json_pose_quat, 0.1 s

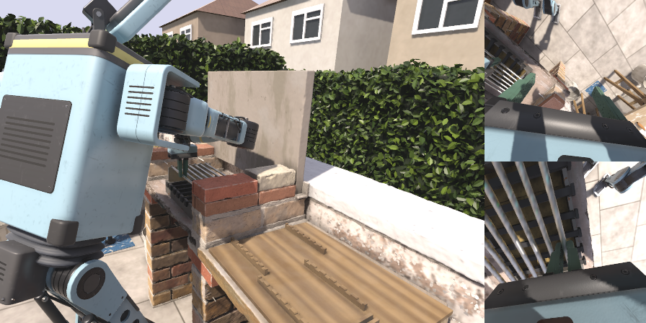R 433 -16 125, -1 0 -100, -82 57 0, 9. L 342 308 400, 0 0 -100, 0 100 0, 110. Base. Camera -538 -707 506, 89 39 -26, 41 -91 5
{"right": {"position": [0.433, -0.016, 0.125], "rotation": [0.005, 0.465, -0.886, 0.000], "gripper": 0.009}, "left": {"position": [0.342, 0.308, 0.400], "rotation": [0.001, 0.001, -1.000, 0.000], "gripper": 0.110}, "base": [0.000, 0.000, 0.000]}

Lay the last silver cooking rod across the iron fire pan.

{"right": {"position": [0.433, -0.016, 0.122], "rotation": [0.006, 0.465, -0.885, 0.001], "gripper": 0.000}}
